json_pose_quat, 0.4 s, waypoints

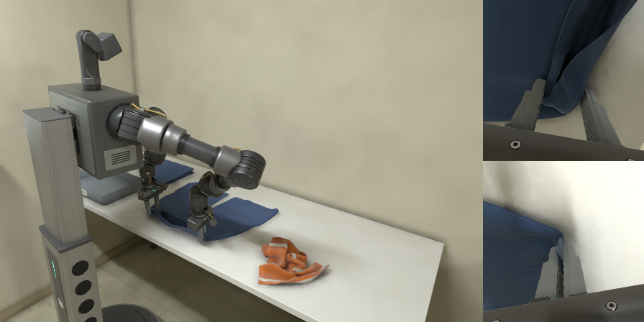R 310 -292 40, 19 14 -97, -96 -16 -21, 3. L 290 42 29, 7 -4 -100, -98 -17 -6, 42. Base. Camera -482 -1243 850, 68 64 -36, 69 -72 4
{"right": {"position": [0.310, -0.292, 0.040], "rotation": [0.115, -0.762, 0.637, -0.029], "gripper": 0.003}, "left": {"position": [0.290, 0.042, 0.029], "rotation": [0.008, -0.763, 0.646, -0.038], "gripper": 0.042}, "base": [0.000, 0.000, 0.000]}

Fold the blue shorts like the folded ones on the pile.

{"right": {"gripper": 0.000}, "left": {"position": [0.265, 0.039, 0.019], "rotation": [0.002, -0.763, 0.646, -0.033]}, "base": [0.001, 0.000, 0.001]}
